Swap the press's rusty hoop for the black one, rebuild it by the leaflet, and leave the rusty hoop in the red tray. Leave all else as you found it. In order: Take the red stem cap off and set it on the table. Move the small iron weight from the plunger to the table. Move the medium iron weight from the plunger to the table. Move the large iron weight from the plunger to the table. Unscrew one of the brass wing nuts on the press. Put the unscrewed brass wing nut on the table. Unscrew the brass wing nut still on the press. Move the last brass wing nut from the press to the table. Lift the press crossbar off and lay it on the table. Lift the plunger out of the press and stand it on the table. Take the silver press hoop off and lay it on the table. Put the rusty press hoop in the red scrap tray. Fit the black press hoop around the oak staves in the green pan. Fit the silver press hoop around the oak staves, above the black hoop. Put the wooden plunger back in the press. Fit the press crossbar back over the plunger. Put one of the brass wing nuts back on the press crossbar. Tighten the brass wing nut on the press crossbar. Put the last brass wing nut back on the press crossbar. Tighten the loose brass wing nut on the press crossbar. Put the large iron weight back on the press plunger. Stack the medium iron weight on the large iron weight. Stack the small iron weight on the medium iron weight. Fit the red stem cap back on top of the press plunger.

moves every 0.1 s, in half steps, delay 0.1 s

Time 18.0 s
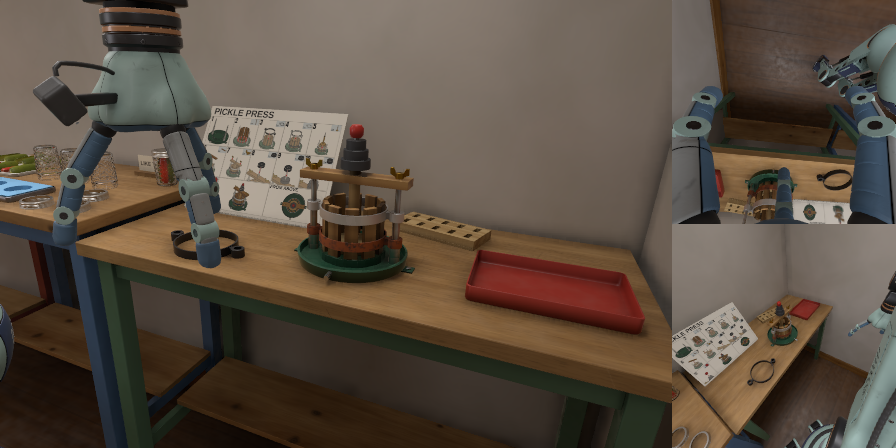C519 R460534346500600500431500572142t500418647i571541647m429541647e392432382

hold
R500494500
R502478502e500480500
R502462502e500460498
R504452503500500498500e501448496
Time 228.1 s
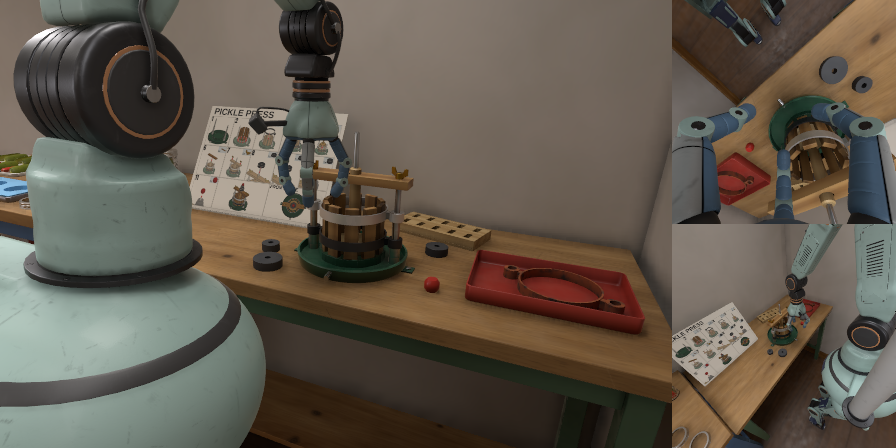C519 R488549430500600500498500600072t500456646i538522647m462522646e461416388

R420566542500436500500
R428564551500442502500
R446552553500458502500
R465540546502474502500
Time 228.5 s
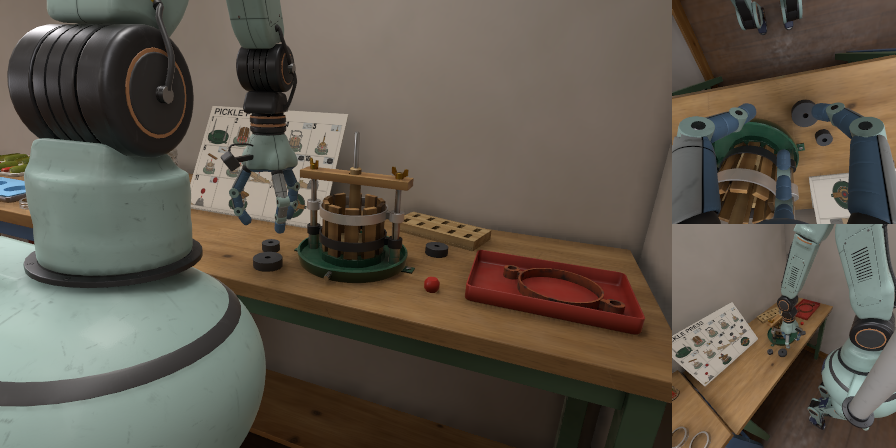C519 R471563437501600499451501587072t500456646i538522647m462522646e460422403

R482522526502488502500
R495506509502496500500
hold
hold
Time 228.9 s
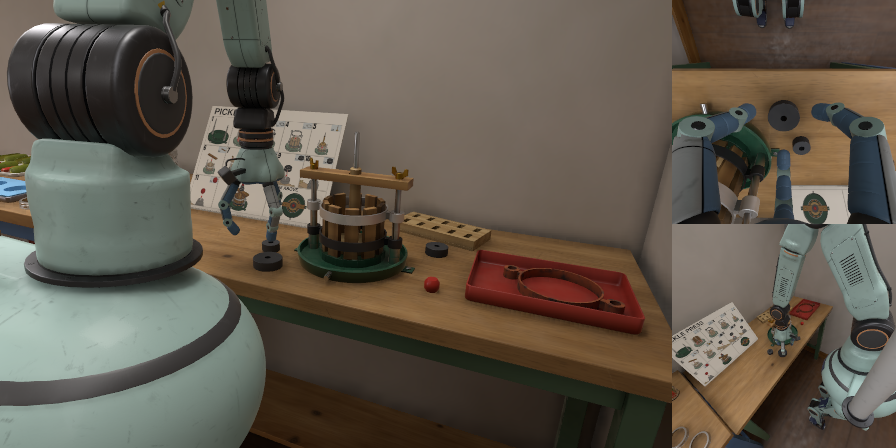C519 R466568444500600500440500580072t500456646i538522647m462522646e459427411

hold
R506518513
R513536524
R514546528
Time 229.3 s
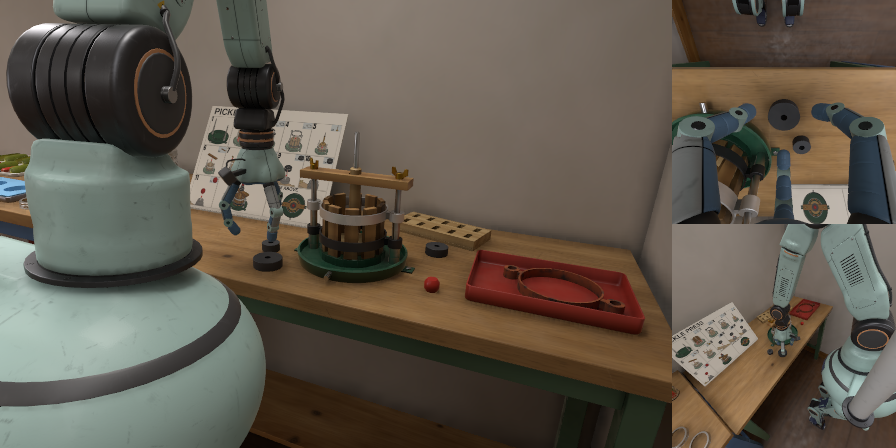C519 R467570445500600500440500580072t500456646i538522647m462522646e460428412

R511548524
R506548513
R503544505t500505500i496498500m504498500
R500536500
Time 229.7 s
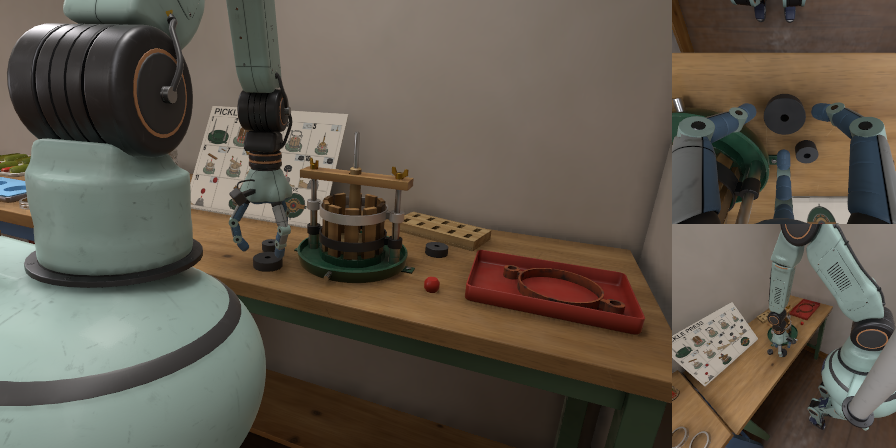C519 R469580450500600500440500580072t500456646i538522647m462522646e463436422

R500526500500500500500t500505500i496498500m504498500
R500514500t500505500i496498500m504498500
Rt500505500i496497500m504498500
Rt500505500i496497500m504498500
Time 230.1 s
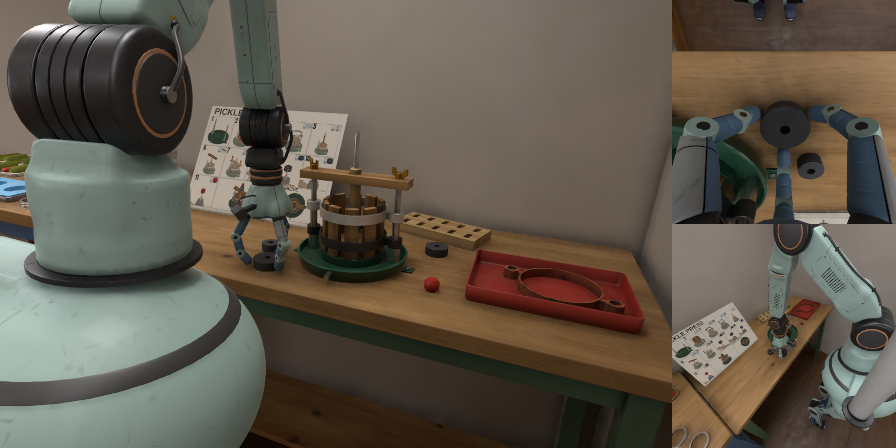C519 R469586450500600500441500580062t500462647i534520647m466519646e464440426

Rt500505500i496497500m504498500
Rt500505500i495498500m504498500
Rt500501500i500500499m504498500
Rt500501500i498499500m501500500
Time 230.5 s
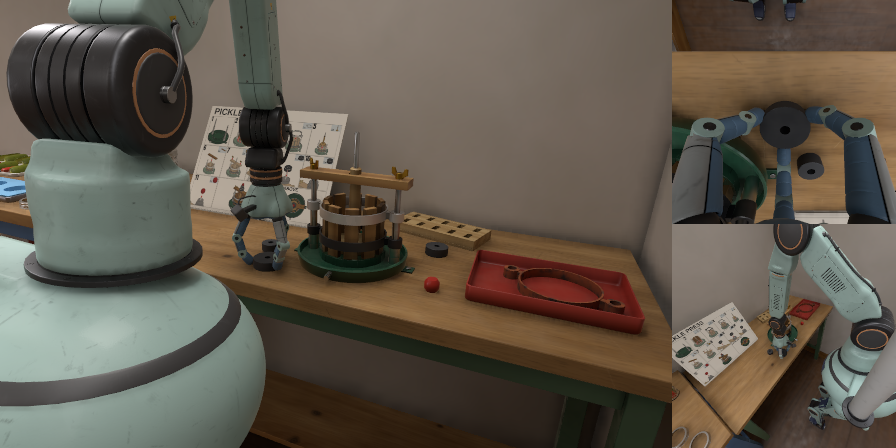C519 R469586450500600500440500580053t500467647i531518647m470517647e464440426

Rt500506498i492495497m507496498
Rt500512496i485491495m513493495
Rt500515495i481489493m517490494
R500498500m516491494
R500486500
R500470500
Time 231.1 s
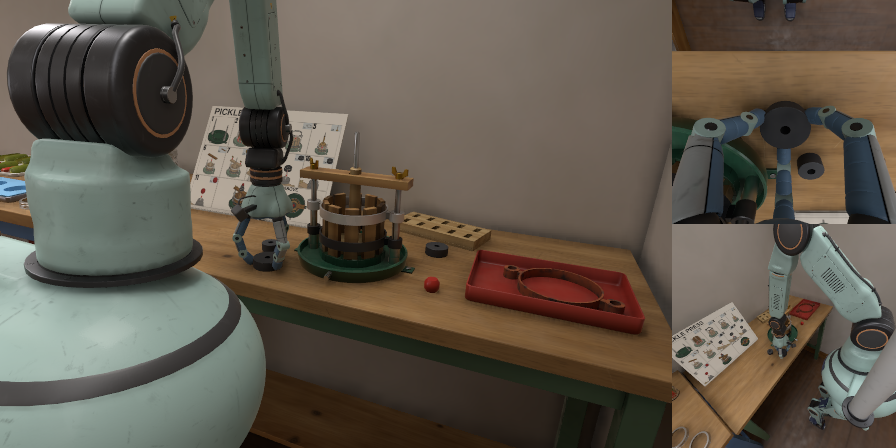C519 R469586450500600500441500580050t500469646i530517646m472516646e464440426

R500452500
R500438500
R502416500
R506400501
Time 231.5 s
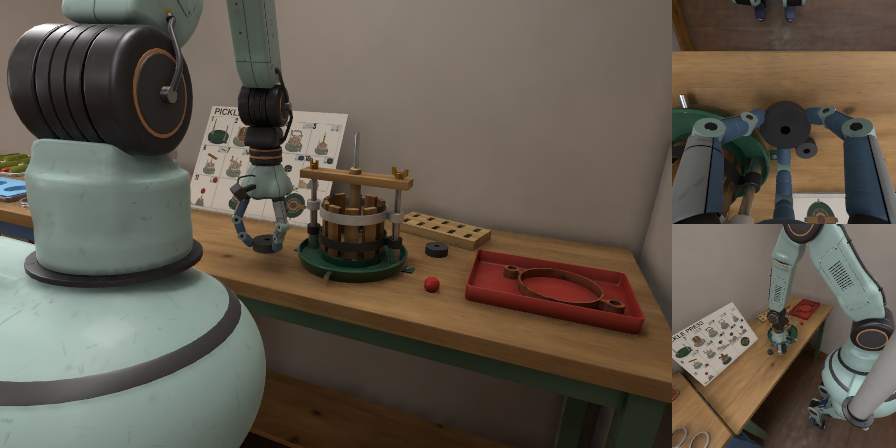C519 R469574450500600500440500580050t500469646i530517646m472516646e462434419

R514392504
R522392505
R531394506
R539394509
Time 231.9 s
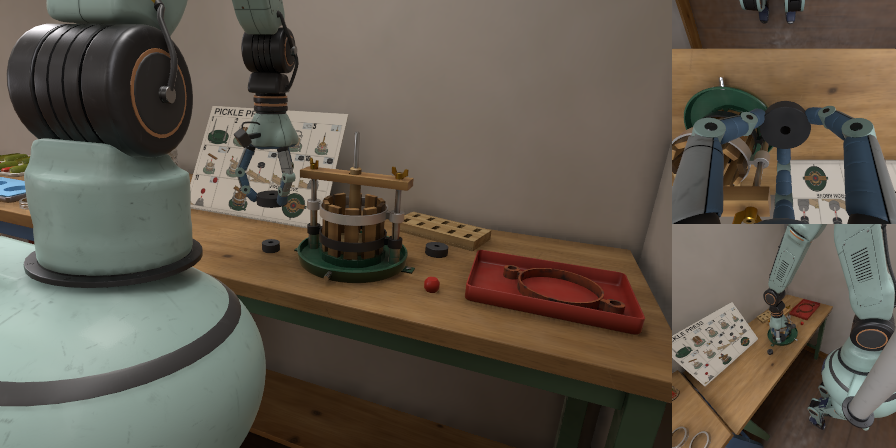C519 R473551450500600500441500580049t500469646i530517646m472516646e459422402

R549400511
R557406514i483488493m516492494
R567412515
R574418516
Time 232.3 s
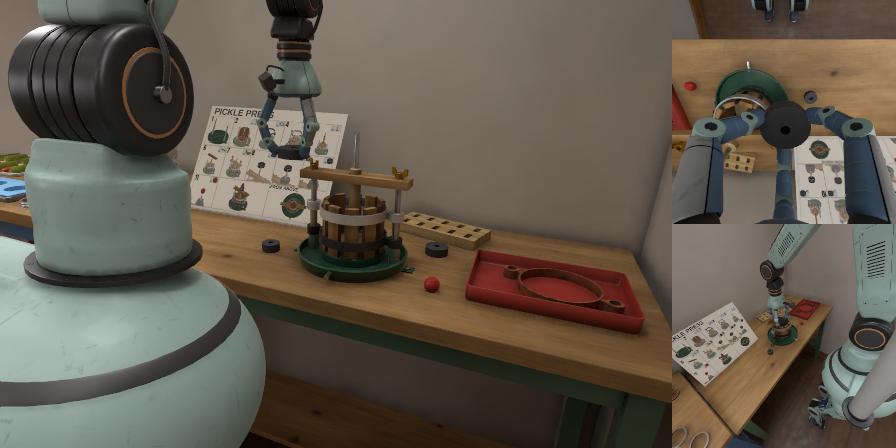C519 R484530453500600500440500580049t500469646i530517646m472516646e458417390

R582430517500500500500
R588444520
R586466520
R574488516
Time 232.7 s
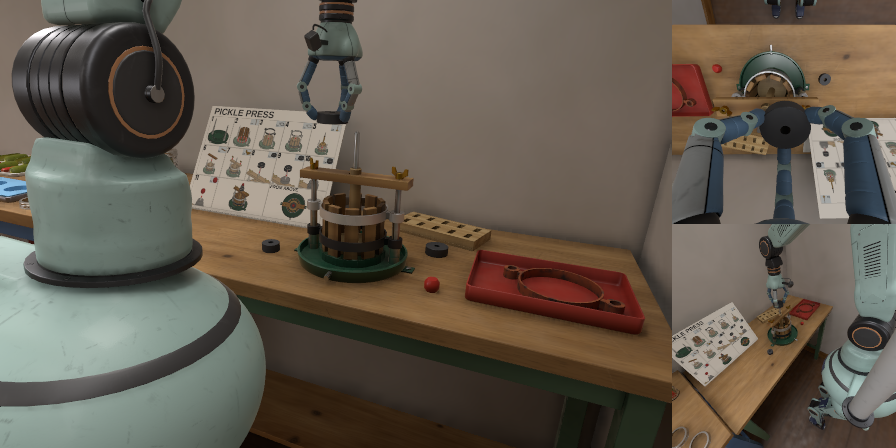C519 R502516457500600500441500580049t500469646i530517646m472516646e461417389

R547508510
R520520505
R504516501
hold
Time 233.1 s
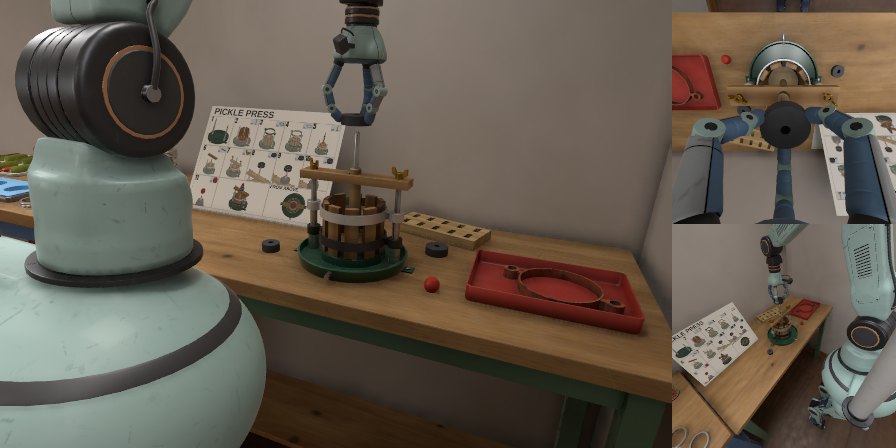C519 R511519459500600500441500580049t500469646i530517646m472516646e467420394

hold
hold
R500506498
R503514496
R503516496
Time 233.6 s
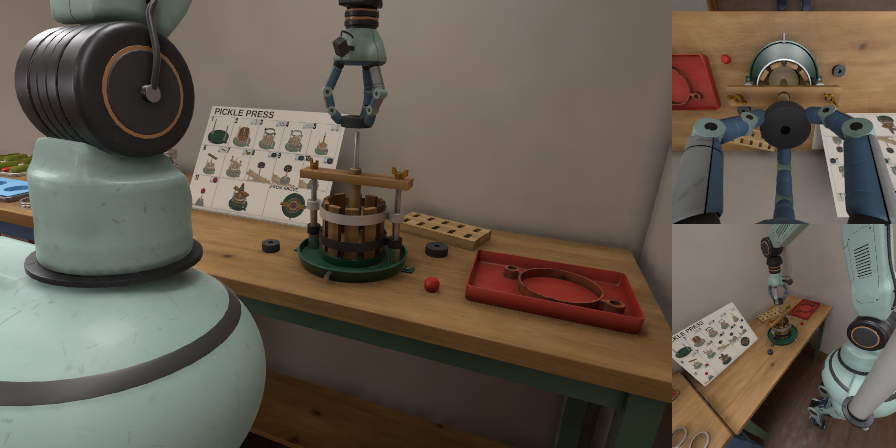C519 R511519459500600500441500580049t500469646i530517646m472516646e467420395

R500516500
hold
hold
R500498498
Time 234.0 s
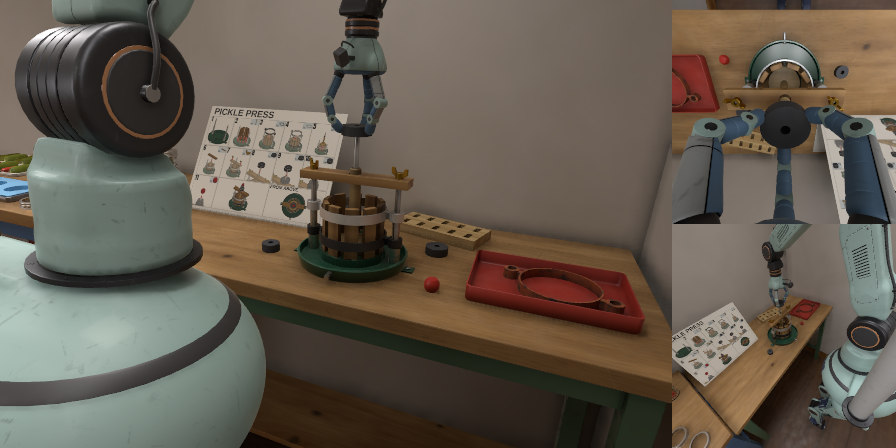C519 R511523459500600500441500580049t500469646i530517646m472516646e468421396

hold
R500498500
Ri483490494
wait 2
R500516500
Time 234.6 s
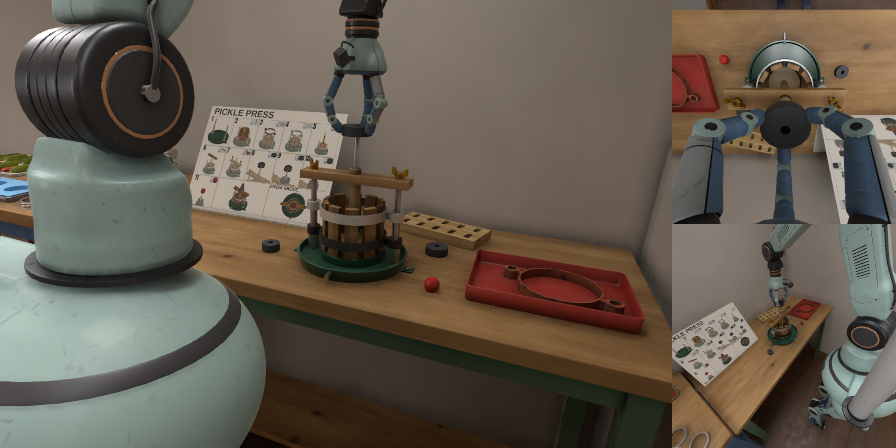C519 R511523459500600500441500580049t500469646i530517646m472516646e468421396

R500534500
R500544500
R500544500
R498540498
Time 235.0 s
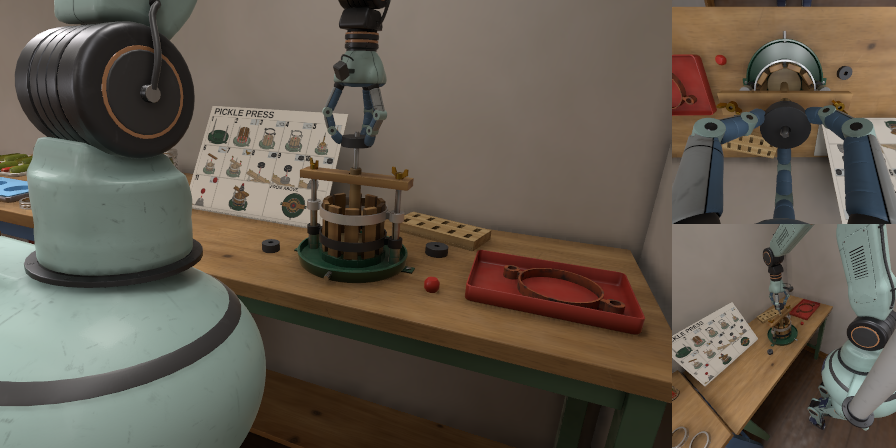C519 R511529459500600500441500580049t500469646i530517646m472516646e469422398

R500532500
R500524500
R500518500t500510497i486492496m511493496
R500510500t500503499i495497499m504498499
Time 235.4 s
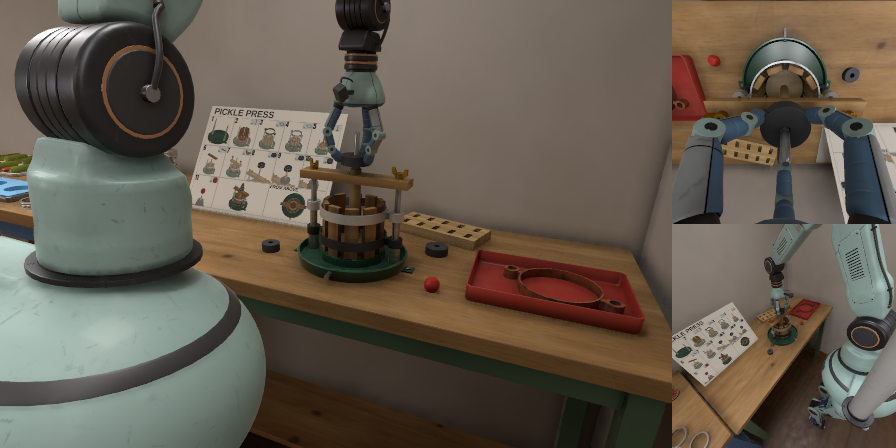C519 R511537459500600500441500580049t500469646i530517646m472516646e472424401

Rt500499500i501500500m499501500
Rt500497500i503501500m497502500
Rt500495500i504502500m496502500
Rt500490500i507504500m492504500
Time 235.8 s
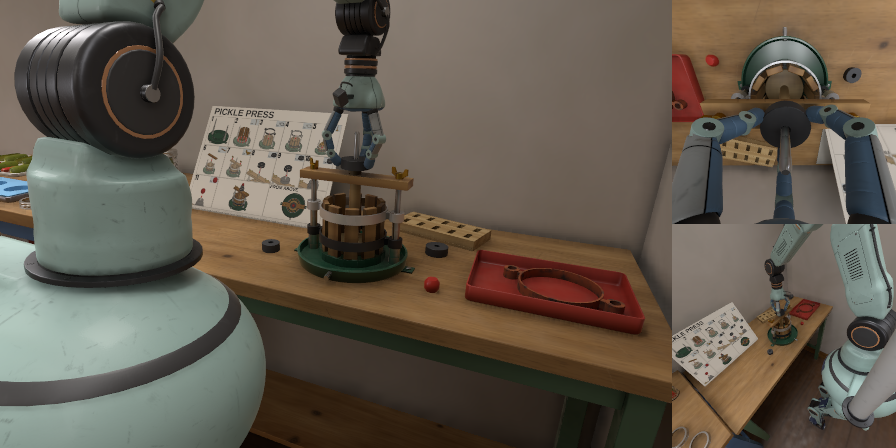C519 R511538459500600500441500580055t500466646i532518647m470518646e472425402

Rt500492500i504503500m494503500
Rt500496500
hold
hold
R500486500
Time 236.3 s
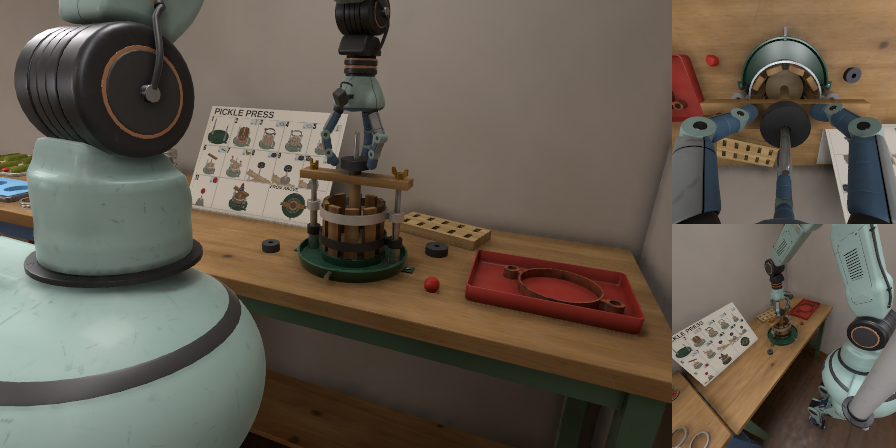C519 R511538459500600500441500580068t500458646i537521647m464521646e472425402

R500470500
R500456500
R500446500
R500440500
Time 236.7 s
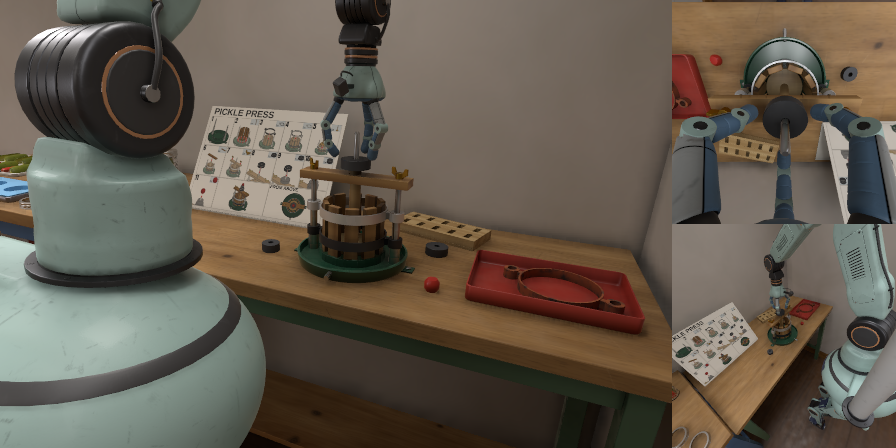C519 R511533459500600500441500580068t500458646i537521647m464521646e470423399

R500440500i499500500
R502442500t500504500i494497499m505497500
R510448501500498500500t500503500i497498500m503499500
R534470503500492500500t500505499i493496498m506496499
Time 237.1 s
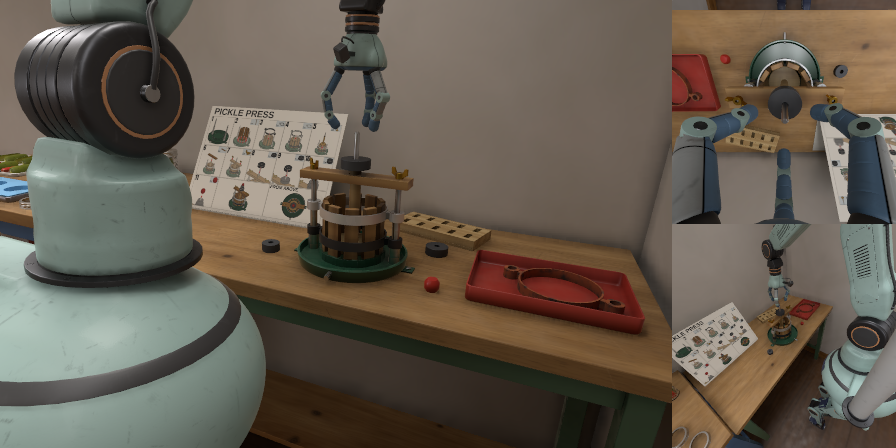C519 R511520459500600500441500580066t500459646i536521647m464521646e467420395

R558494506500488500500t500500501i501500500m500500501
R580522509500482500500t500499500i501501500
R591542510500476500500m498501501
R593556511500472500500
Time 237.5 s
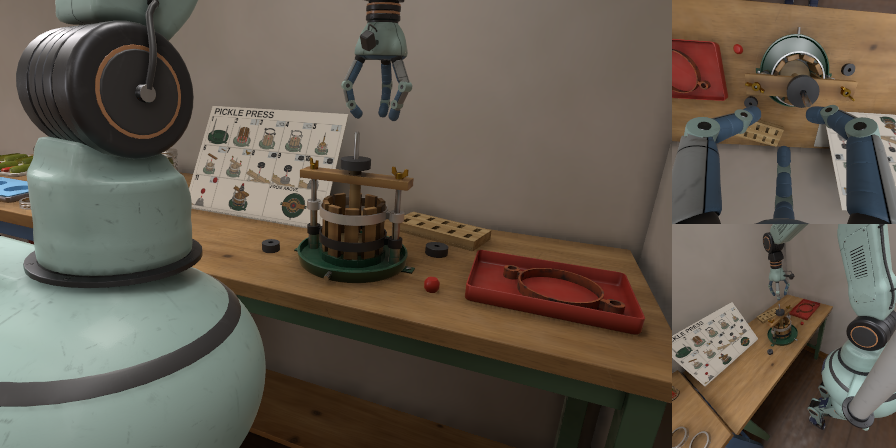C519 R522517460500600500434500575060t500461647i533519646m467519647e473423397

R589566510500468500500
R582574509500466498500
R576582508502466498500
R566588507502466498500
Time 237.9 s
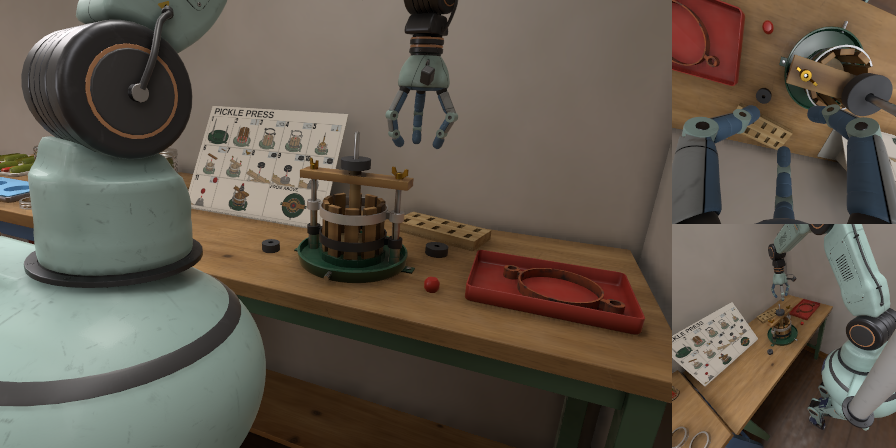C519 R542531462499600499418500557062t500461646i533520646m466519647e487434406

R558596506500466498500
R546602504500470498500
R534600505502474498500
R522588503502480498500
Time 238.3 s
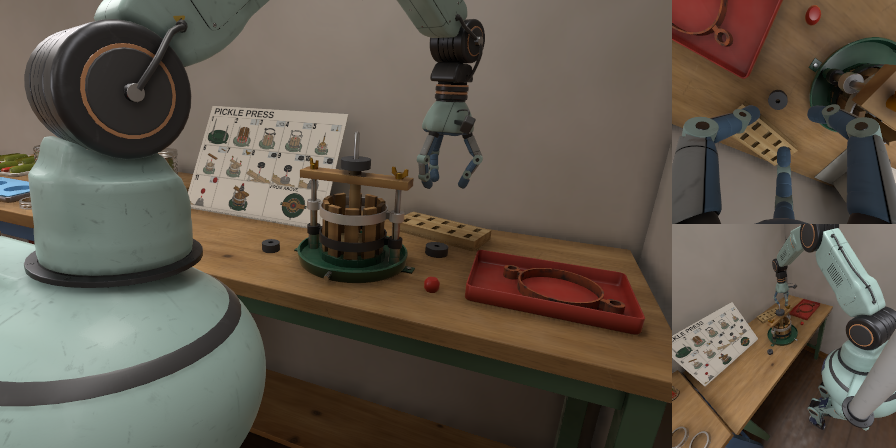C519 R555551463499600499407500536062t500461646i533520646m466519647e499448413

R512568502500486498500
R504546501500492498500
R500530500500494500500
R500516500
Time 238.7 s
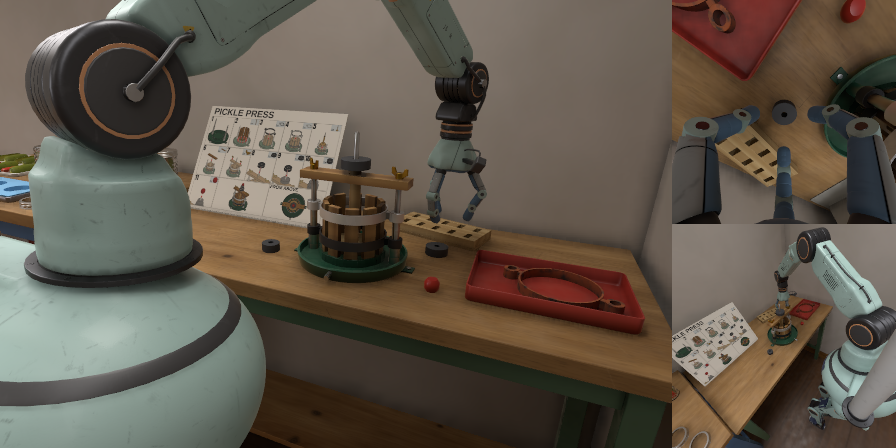C519 R558566464500600500403500525062t500461646i533520646m466519647e504457416

hold
hold
hold
hold
R496518512
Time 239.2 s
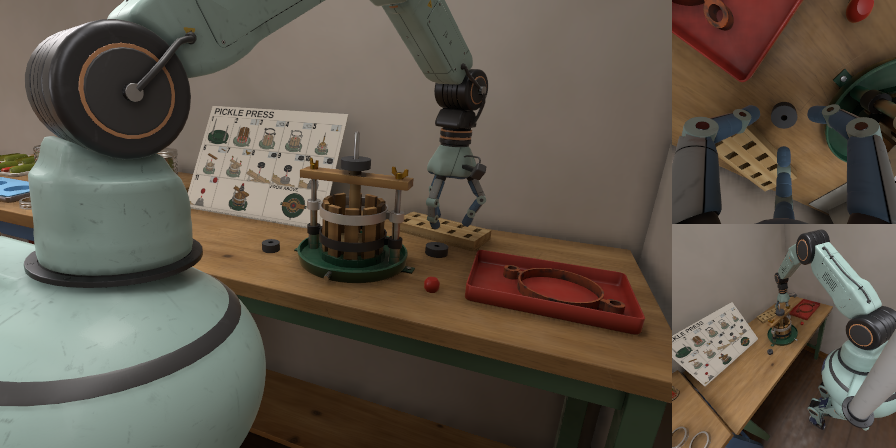C519 R558568464500600500403500523062t500461646i533520646m466519647e505458417

R493536525
R490546529
R493548523
R496548514502500498500
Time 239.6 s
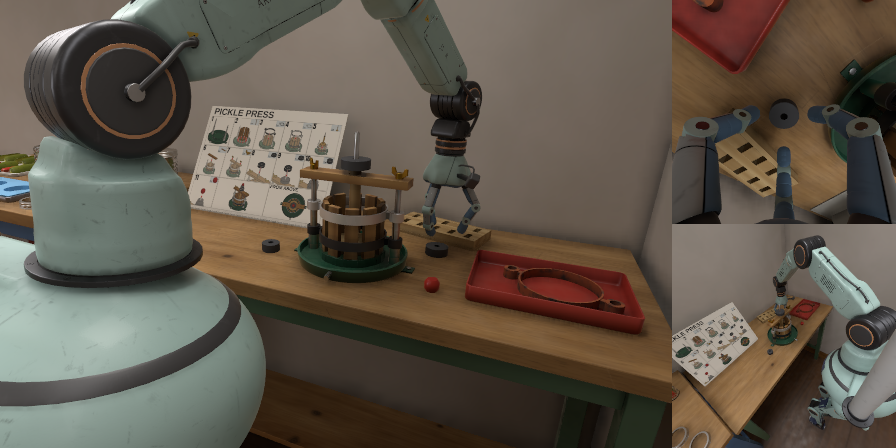C519 R557575468499600499403500523062t500461646i533520646m466519647e505463420

R499544506t500504500i496498500m505497499
R498536500
R500526500t500505500i496498500
R500514500t500504500i497498500m504498500
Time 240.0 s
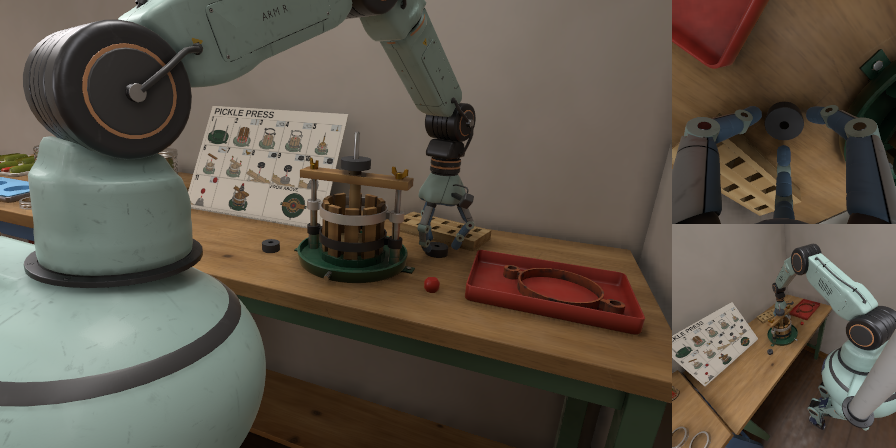C519 R556584470500600500403500523056t500463646i531518646m469517646e507469423

Rt500504500i497498500m504498500
Rt500504500i497498500
Rt500504500i497498500m504498500
Rt500504500i497498500
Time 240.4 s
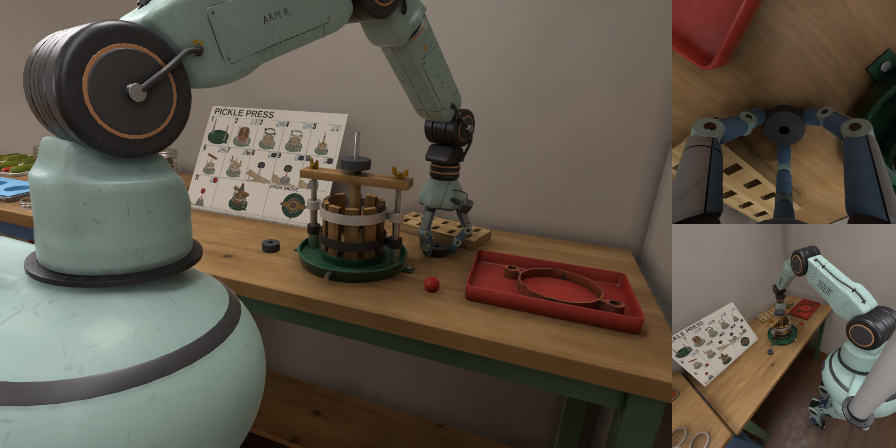C519 R556586470500600500403500523047t500468646i527516646m474515646e507470423

Rt500504500i497498500m504498500
Rt500501500i498499500m502499500
Rt500506498i492495497m508495497
Rt500511496i486491494m515491494
Rt500513495i484490493m517490492
R500498500m516491493
R500484500
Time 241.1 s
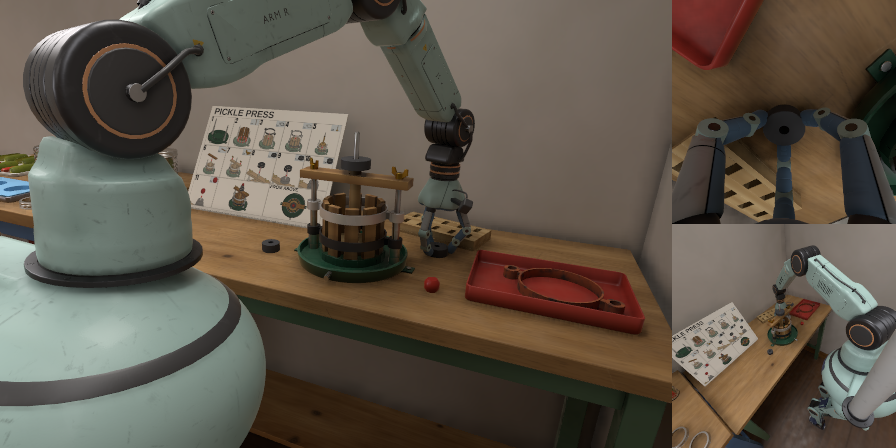C519 R556586470500600500403500523040t500472646i525514646m476514646e507470423

R500468500m515491493
R500450500
R498436498498502500500
R492416499500508500500
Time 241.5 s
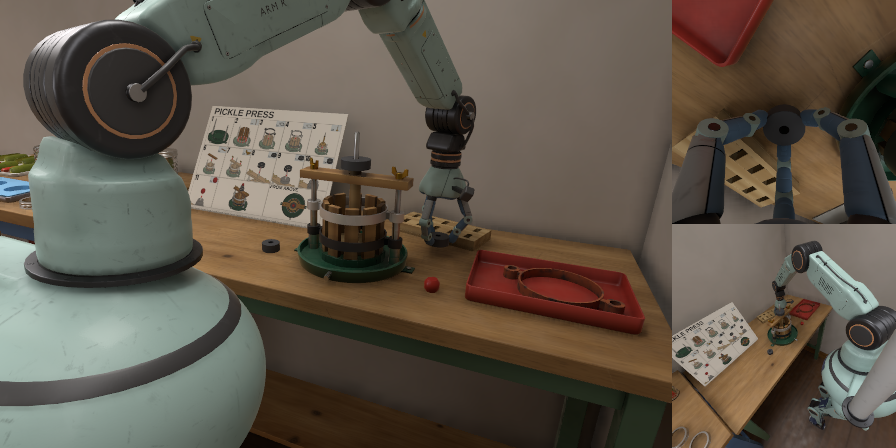C519 R556578470500600500403500523040t500472646i525514646m477514646e506466422

R482402498500516500500
R471396494500522500500
R459394490500526502500
R449398487500528502500
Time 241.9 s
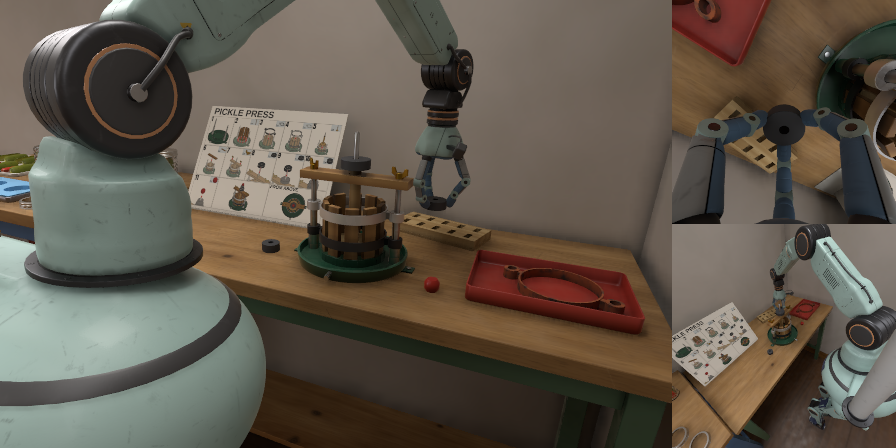C519 R551557469501600501407501536040t500472646i525514646m477514646e499452417

R443400486498530502500
R437404485498532502500
R431406485500534500500
R427412484500534500500
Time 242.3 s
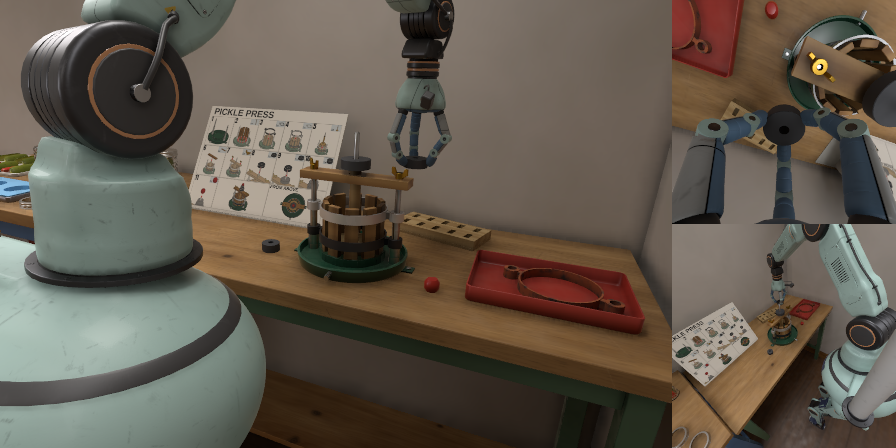C519 R539536466501600500418500557040t500472646i525514646m477514646e488437410

R424414483500532502500
R420420481498530502500
R418432481498526502500
R424458483500520502500
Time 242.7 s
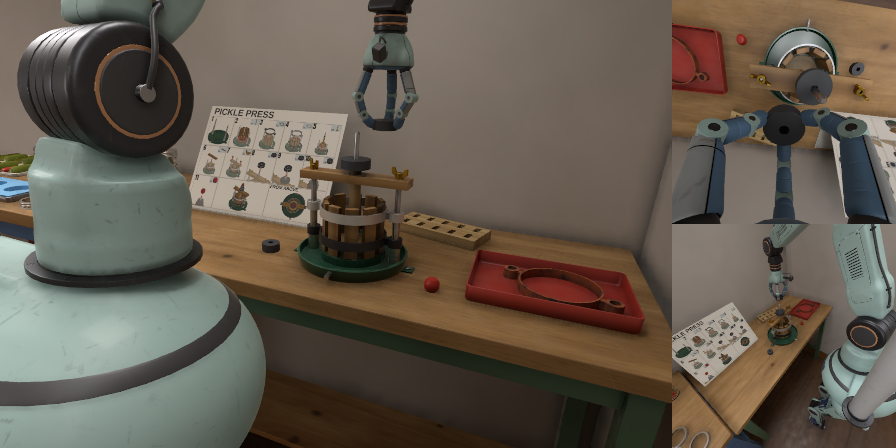C519 R522519461501600500433500574040t500472646i525514646m477514646e474424400

R437486485500514502500
R463512493500508502500
R486524498500504502500
R498520500
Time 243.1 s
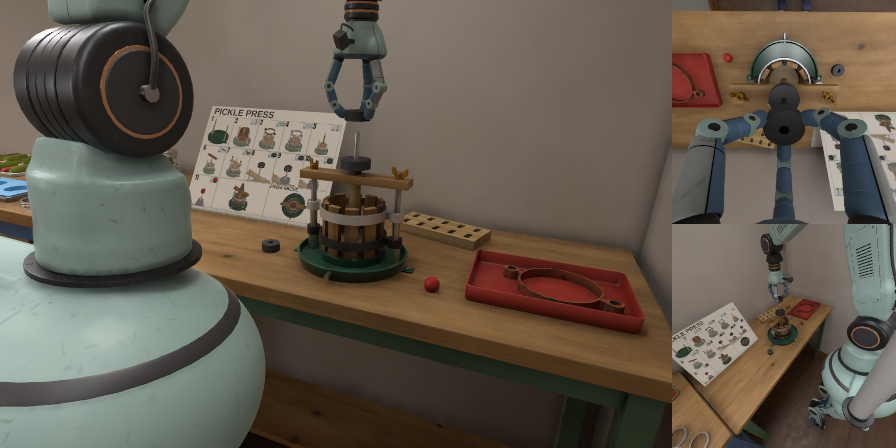C519 R510517459500600501440500580040t500472646i525514646m477514646e466419393

hold
hold
Ri484492493m514491493
hold
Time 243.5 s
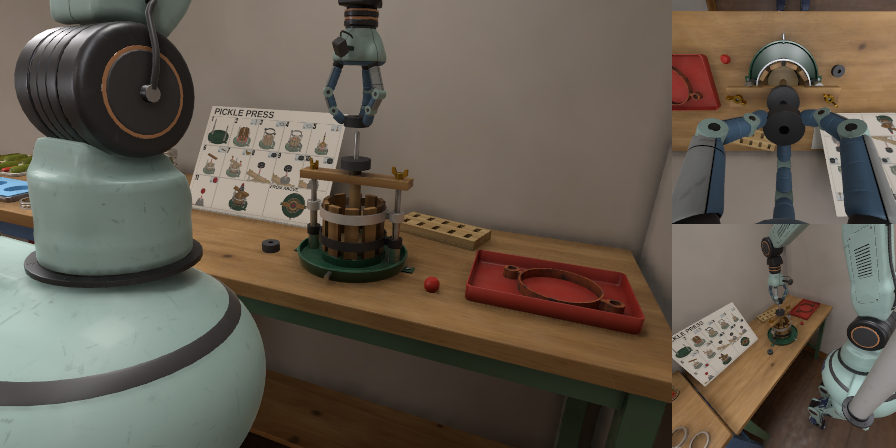C519 R510519459500600500441500580040t500472646i525514646m477514646e467420394

hold
R500506500
R502514502
R502518502
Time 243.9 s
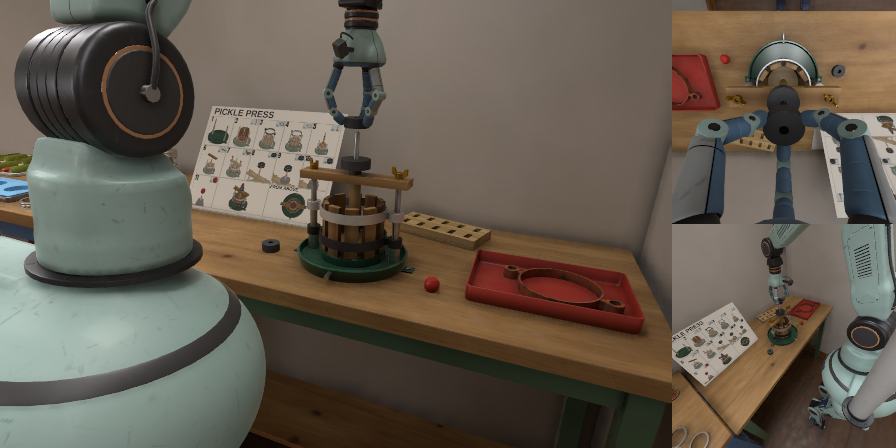C519 R510520459500600500441500580040t500472646i524515646m476513646e467420394

R502518500
hold
hold
R498498500
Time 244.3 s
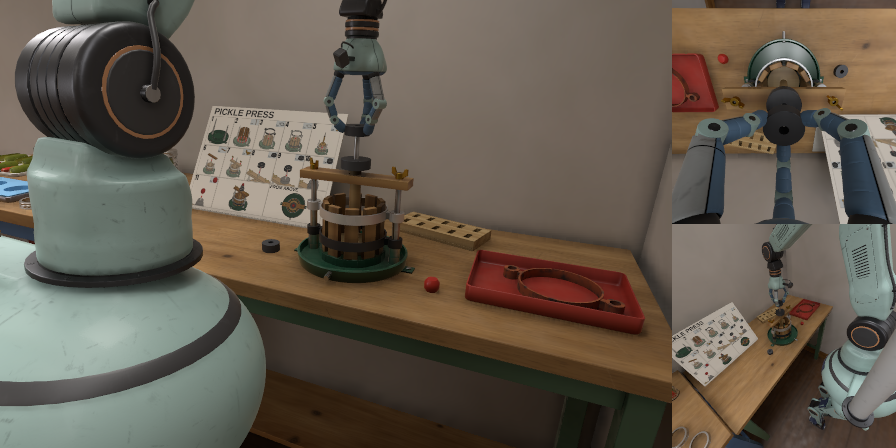C519 R511523459500600500441500580040t500472646i524515646m476513646e468421396

hold
hold
Ri486491494
hold
hold
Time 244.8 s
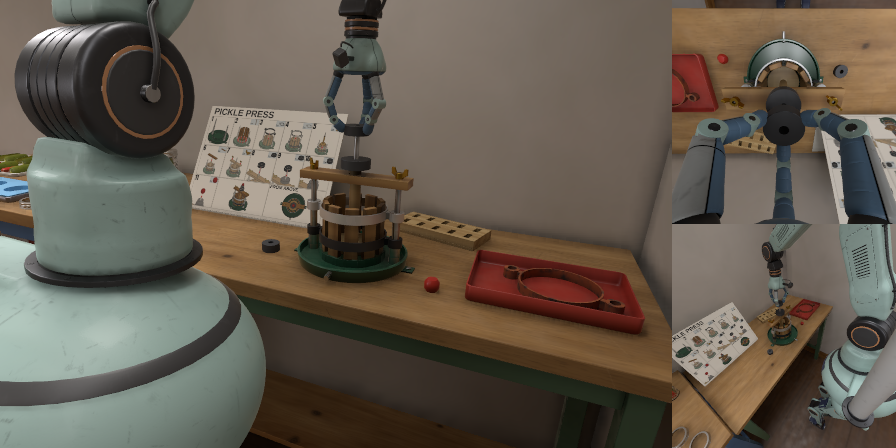C519 R511523459500600500441500580040t500472646i525514646m476513646e468421396

R500518500
R500536500
R500542500
R500538500
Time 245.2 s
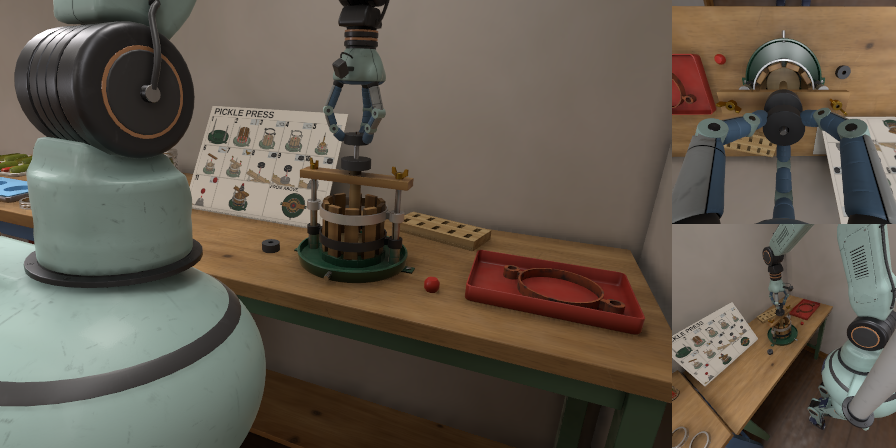C519 R511528459500600500441500580040t500472646i525514646m476513646e469422397

R500528500
R500520500t500509497i489494496m511494496
Rt500503499i496498499m504498499
Rt500499500i501500500m499500500
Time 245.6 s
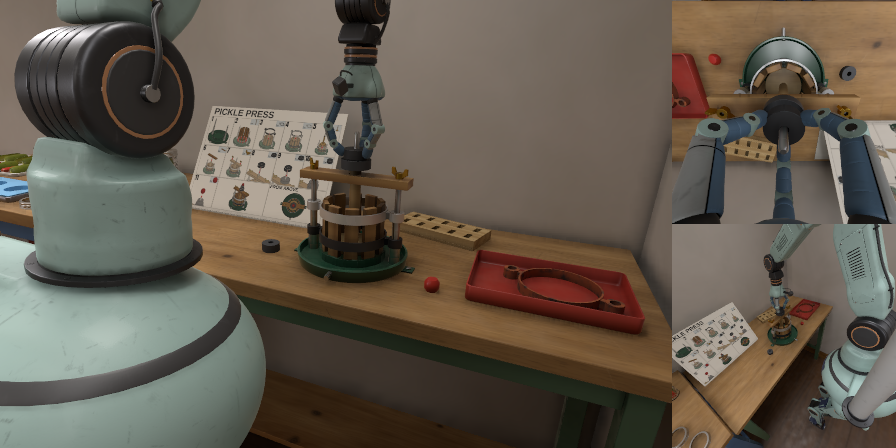C519 R511534459500600500440500580041t500471646i525514646m476513646e471423400

Rt500497500i503501500m497501500
Rt500495500i504502500m496502500
Rt500493500i506504500m493504500
Ri504503500
Rt500497500m496503500
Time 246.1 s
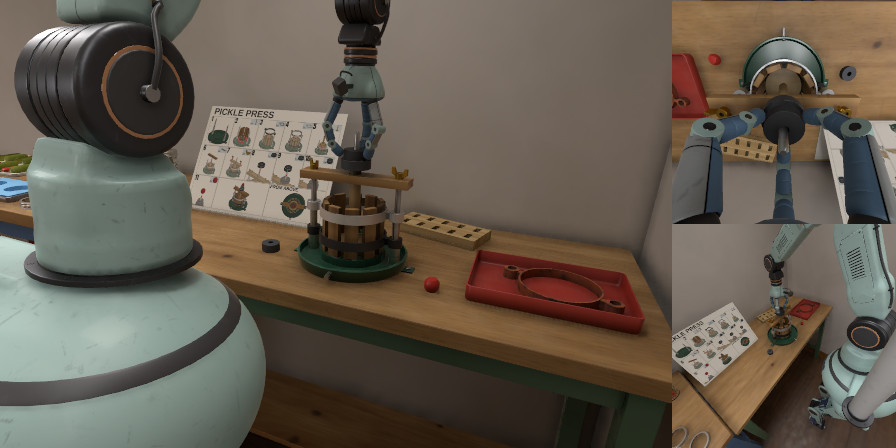C519 R511534459500600500440500580051t500466646i529517646m472516646e471423400

hold
hold
R500488500
R500470500
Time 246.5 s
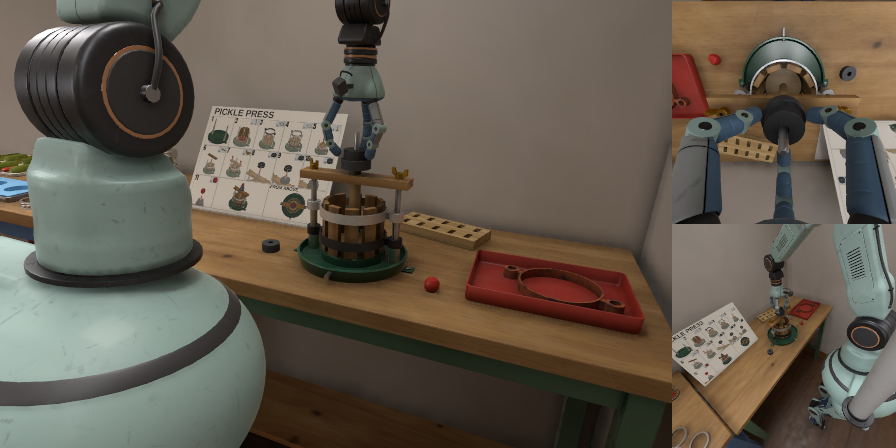C519 R511534459500600500440500580058t500463646i531519646m468518646e471423400

R500454500
R500444500
R500440500t500504499i496497499m505497499
R496440501t500503500i498498500m503499500
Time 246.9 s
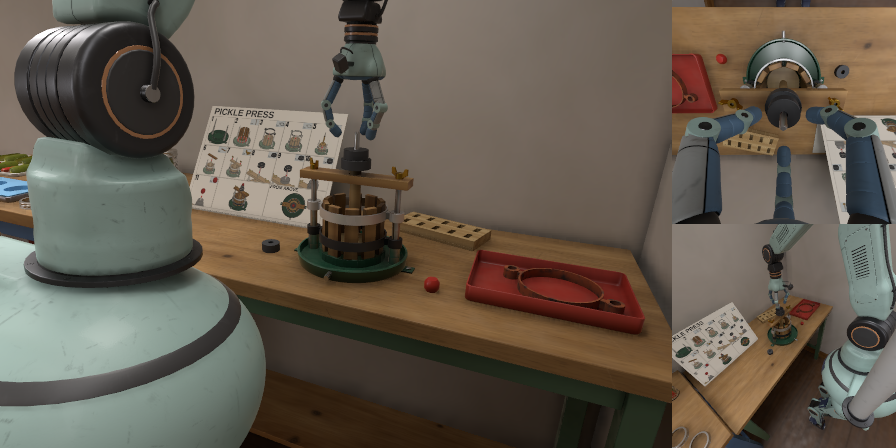C519 R511523459500600501441500580058t500463646i531519646m468518646e468421396

R477458503t500505499i495497499m506497499
R457480506t500499501i501501501m499500501
R430510509t500504499i495497499m506497499
R412532512t500499501i501501501m498501501
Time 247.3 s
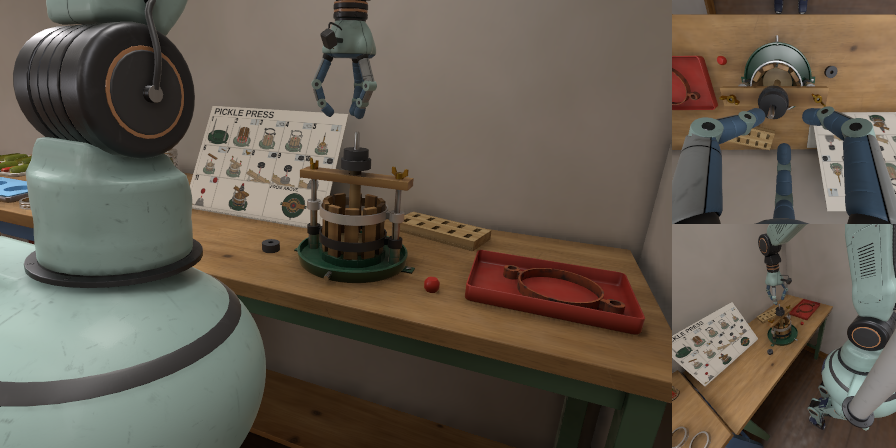C519 R504516460500600501441500580050t500466646i528517646m472516646e464419393

R405552513
R408564512
R416574511t500499500i502501500
R424580510500500500500
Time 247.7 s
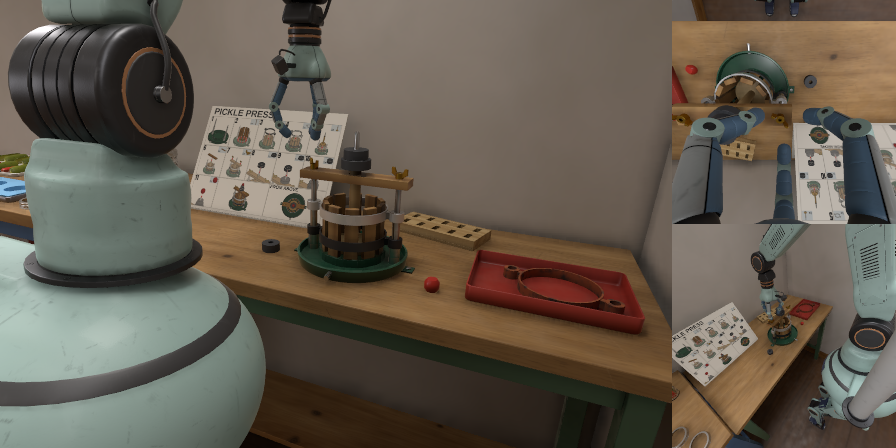C519 R484528462500600500440500580051t500466647i529517647m471517647e459418394

R432588509
R440594508
R453600506
R463602505
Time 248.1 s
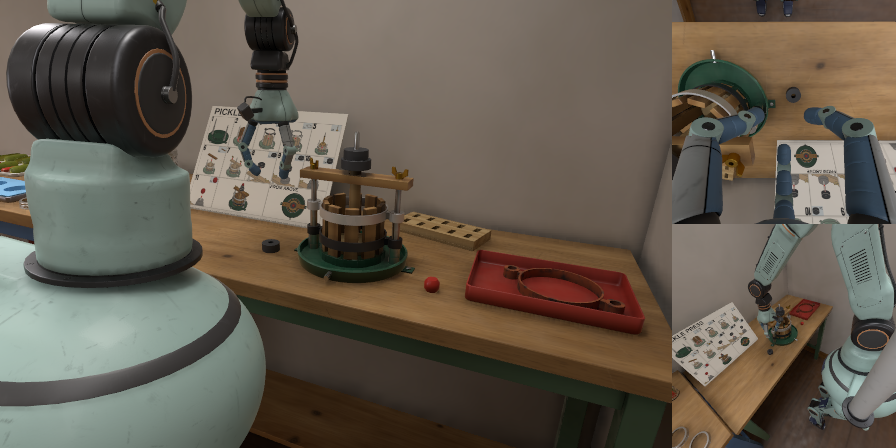C519 R470548464501600500440501580053t500466647i530517646m470517647e457422404

R477588503
R488572500
R496548499
R498532500
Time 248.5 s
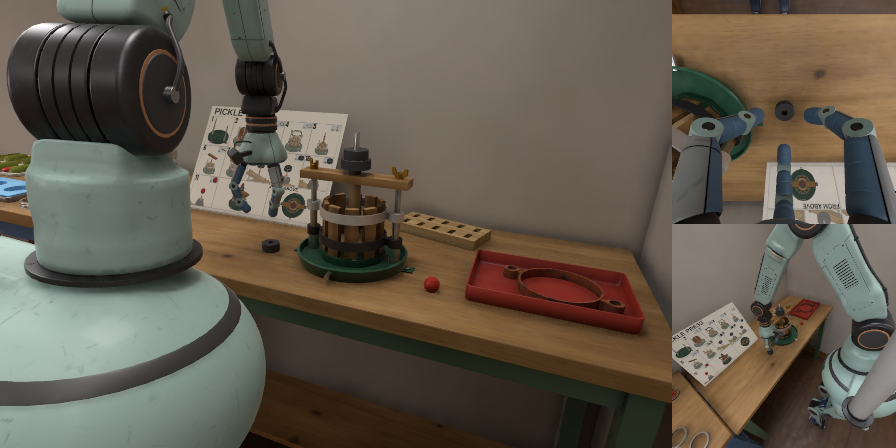C519 R465566465500600500440500580053t500466647i530517646m470517647e458431417

R500514500
R500504500
hold
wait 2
R507518511
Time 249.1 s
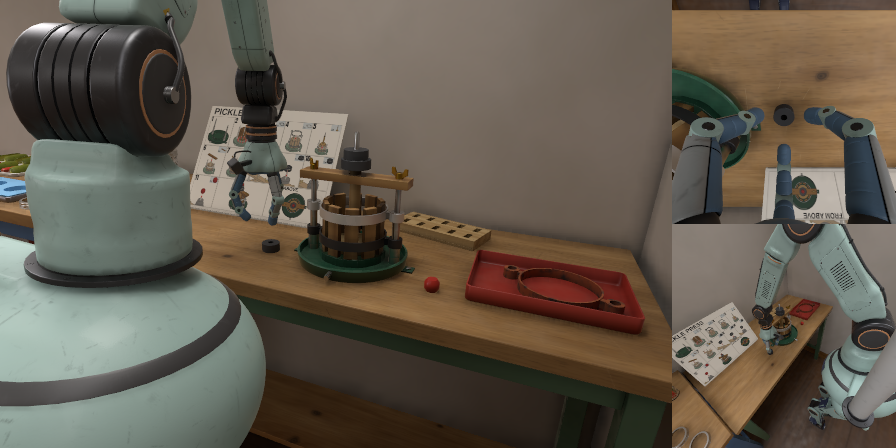C519 R465569465500600500440500580053t500466647i530517646m470517647e458433420

R511536524
R513546526498502500500
R509548521
R505548511
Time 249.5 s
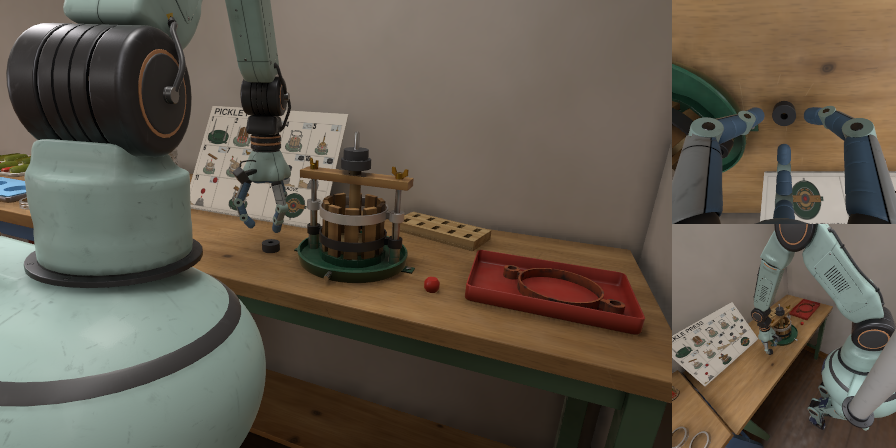C519 R467575469500600500441501581053t500466647i530517646m470517647e460438425

R502544502t500505500i496498500m505497500
R502534500502500500500
R500526500t500505500i496498500
R500514500t500505500i496498500m505497500
